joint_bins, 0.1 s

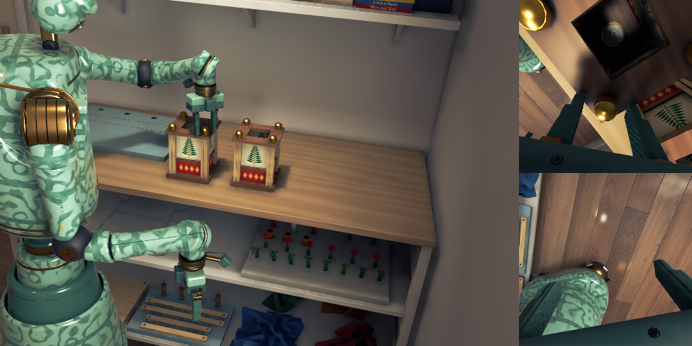R joints 6 -1 11 102 136 123 126, 371 -297 681, 0 0 -100, 0 -100 0, 110. L joints 76 32 -60 100 128 -141 -140, 496 160 972, 1 -1 -100, 97 26 0, 48. Torso joints 306. Base. Camera 180 -1328 1625, 29 84 -47, 95 -29 6

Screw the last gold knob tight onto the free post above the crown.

128 128 128 128 128 128 128 255 136 129 124 128 136 128 132 112 128 128 128 128
